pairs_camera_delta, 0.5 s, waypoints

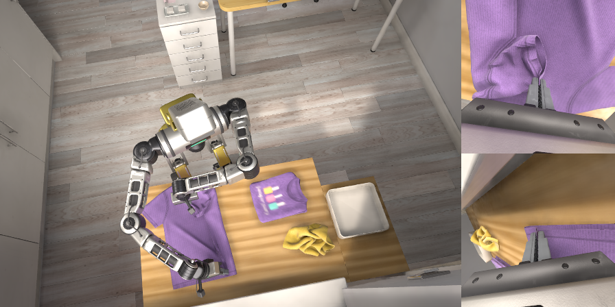R -25 508 1348, 66 31 68, -74 43 52, 4. L -196 225 1463, 4 41 91, -97 25 -7, 3. Base. Camera 1459, -4 -40 -91

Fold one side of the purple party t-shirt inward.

R: position x=+0 y=+2 z=+4 rotation rx=+0.2 ry=+0.9 rz=-0.9 grip=+2 | L: position x=-1 y=+3 z=+8 rotation rx=-0.1 ry=-0.1 rz=+0.0 grip=+3 | base forward=+0 left=+0 turn_left=+0.0
